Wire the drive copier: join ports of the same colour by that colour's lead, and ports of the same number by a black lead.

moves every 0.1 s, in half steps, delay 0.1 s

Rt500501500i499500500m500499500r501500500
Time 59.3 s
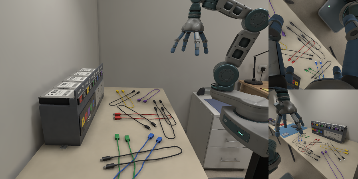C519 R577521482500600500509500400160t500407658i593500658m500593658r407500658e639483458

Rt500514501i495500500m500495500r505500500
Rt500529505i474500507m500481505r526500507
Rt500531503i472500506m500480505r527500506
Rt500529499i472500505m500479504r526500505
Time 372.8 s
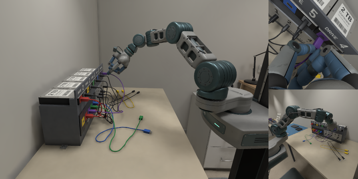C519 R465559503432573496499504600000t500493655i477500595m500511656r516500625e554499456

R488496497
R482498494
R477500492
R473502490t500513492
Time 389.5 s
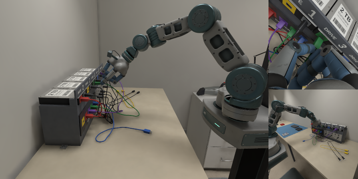C519 R465559451432573497499502600000t500493656i477500595m500511657r516500625e566487418

R478500494e490510499
R477500492e488506499
R476502494e488504501
Re492508501
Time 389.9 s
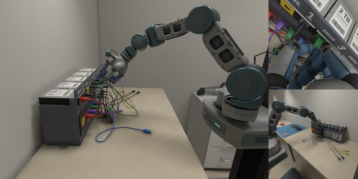C519 R463559451432573498499502600000t500493656i477500595m500512657r516500625e565488418

R484502495
hold
R486502495i499500501r502500497
R498502498t500509495m500487493
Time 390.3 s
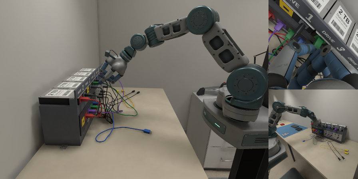C519 R463559451432573498500502600000t500493656i477500595m500511657r516500625e565488418

R508502501
R510502501
hold
hold
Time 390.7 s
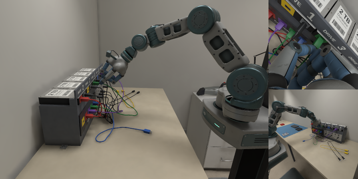C519 R464559450431573497499502600000t500496654i477500595m500510656r516500625e566488418

hold
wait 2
R502500502
hold
hold
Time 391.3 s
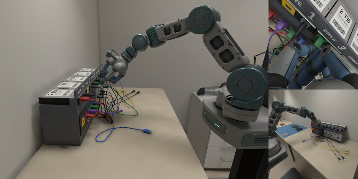C519 R465559451431573497499502600000t500496654i477500595m500510656r516500625e566488418

hold
Rt500498500m500503501
hold
Rt500497501
Rt500496501m500502501
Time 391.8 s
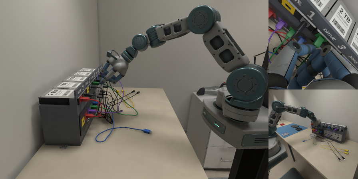C519 R465559451431573497499502600000t500494655i477500595m500512657r516500625e566488418

hold
Rt500496501
Rt500496502
Rt500496502
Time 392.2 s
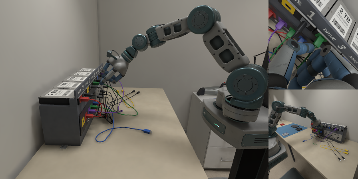C519 R465559451431573497499502600005t500490656i477500595m500513658r516500625e566488418

hold
hold
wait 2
R498500500
hold
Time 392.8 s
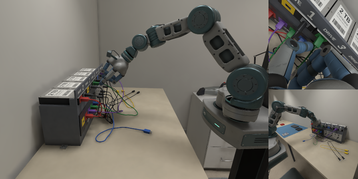C519 R465559451431573497499502600008t500486658i477500595m500513658r516500625e566488418

hold
hold
R526476502i499500503r504500495
R550458502500498500500
R552464499500486498500
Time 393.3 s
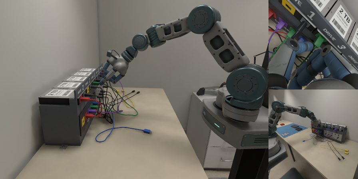C519 R468556451431573497499502600008t500486658i477500595m500513658r516500625e570485417

R537486493500470496500
R523504494500462496500
R519508494500460496500
R515510491500460496500
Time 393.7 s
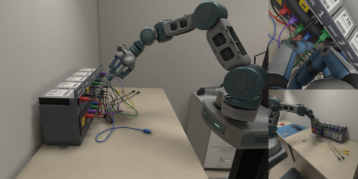C519 R476553449435574484478502598008t500486658i477500595m500514658r516500625e570485422

R513512491500460498500
R513512491500460498500
R515512491500460496500
R513512491502460496500
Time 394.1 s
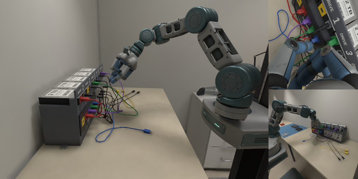C519 R479555447443576467451501587008t500486658i477500595m500514658r516500625e564489431

R513512491502460498500e468528543
R513512489500460498500e464524545
R513512489500460498500e464508539
R511512489502460498500e461496537
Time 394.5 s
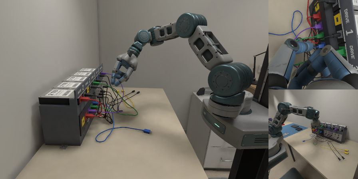C519 R482558444457577454428501569008t500486658i477500595m500514658r516500625e557492440

R513510487502460498500
R513510489502462498500
R511512489502462498500e465488533
R511512487502460498500e470482525
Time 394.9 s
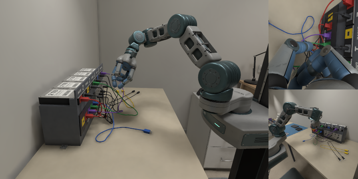C519 R485560442472579445411501546008t500486658i477500595m500514658r516500625e550492446

R513510489502460498500e470490527
R513510487504460498500e470498521
R511512487504462498500e472498518
R511510485502462500500e474498518
